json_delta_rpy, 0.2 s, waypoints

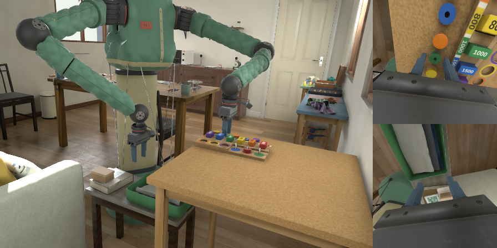R 567 -224 641, 0 0 -100, 56 -83 0, 60. L 772 110 786, 0 0 -100, 57 -82 0, 42. Base. Camera 1693 -609 1151, -84 47 -28, 47 88 5

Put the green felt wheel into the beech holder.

{"right": {"position": {"x": -0.2, "y": -0.1, "z": 0.1}}, "left": {"position": {"x": -0.2, "y": 0.0, "z": -8.5}}}
